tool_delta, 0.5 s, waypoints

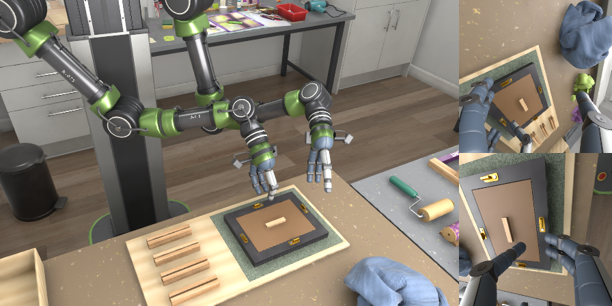R 112 726 791, 16 97 -19, -41 24 88, 30, tips 0 -24 145, 12 23 147, -12 23 146. L 249 658 758, 1 85 -53, 1 -53 -85, 126, tips 0 75 145, 12 -74 147, -12 -74 147. Base. Camera 809, 1 60 80, 100 -1 0

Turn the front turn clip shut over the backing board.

R511485487505487504500t500500500i500500500m500500500 L501511512500500499500 B500500500
